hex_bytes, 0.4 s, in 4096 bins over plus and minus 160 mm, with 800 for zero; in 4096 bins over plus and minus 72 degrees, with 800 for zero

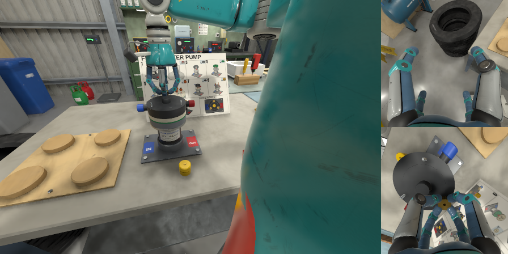R -81 137 395, 0 100 1, -9 -1 100, 18, tips 0 -16 122, 16 0 122, 0 16 122, -15 0 121. L -483 41 -156, -63 71 33, 15 -30 94, 122, tips 0 68 123, 68 0 123, 0 -67 124, -68 0 123. Base. Head -58 35. Camera 325, 0 57 82, 100 0 0

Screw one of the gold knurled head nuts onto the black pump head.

8027FB8008087F5D53F8E80080080080080080080080080080080080080080080080080080006B800800800800800800800800800800800800800800800800800
